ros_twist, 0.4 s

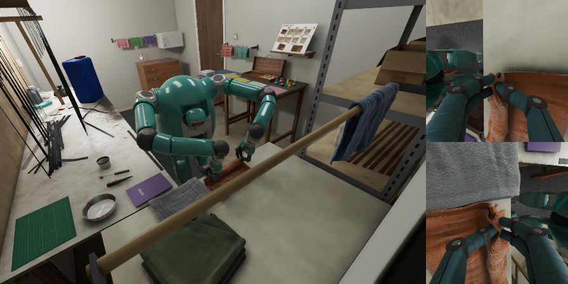R 405 -90 884, -41 -2 -91, -91 -4 41, 0, tips 0 -7 143, 12 11 146, -12 9 145. L 392 125 884, -41 -1 -91, 91 4 -41, 1, tips 0 6 142, 12 -11 146, -12 -13 147. Base. Camera 1040 -444 1554, -72 43 -54, 54 84 -5

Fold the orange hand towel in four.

right_twist: {linear: {x: 0.009, y: 0.001, z: 0.040}, angular: {x: 0.00, y: 0.21, z: 0.00}}
right_gripper: {position: 0.000}
right_thumb: {thumb_x: 0.000, thumb_y: 0.000, thumb_z: 0.000}
right_index: {index_x: 0.000, index_y: 0.000, index_z: 0.000}
right_middle: {middle_x: 0.000, middle_y: 0.000, middle_z: 0.000}
left_twist: {linear: {x: 0.010, y: 0.000, z: 0.039}, angular: {x: -0.02, y: 0.21, z: 0.00}}
left_gripper: {position: 0.000}
left_thumb: {thumb_x: 0.000, thumb_y: 0.000, thumb_z: 0.000}
left_index: {index_x: 0.000, index_y: 0.000, index_z: 0.000}
left_middle: {middle_x: 0.000, middle_y: 0.000, middle_z: 0.000}
cmd_vel: {linear: {x: 0.000, y: 0.000}, angular: {z: 0.000}}
